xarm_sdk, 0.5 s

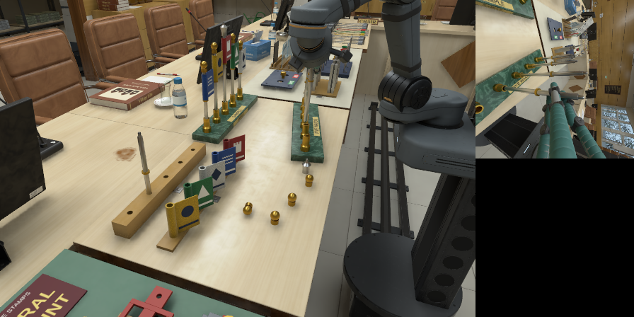R 430 73 266, 3 -85 -53, 51 -44 74, 19. Base. Camera 299 1078 535, 30 -80 -52, -94 -35 0
arm.set_servo_cartesian([429.7, 73.3, 265.7, 125.7, 25.1, 18.9])
arm.set_gripper_position(125)
base.move(0.0, 0.0, 0.0)

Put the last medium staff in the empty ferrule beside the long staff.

arm.set_servo_cartesian([427.9, 72.7, 258.2, 126.2, 25.2, 19.1])
arm.set_gripper_position(88)
base.move(0.0, 0.3, 0.0)
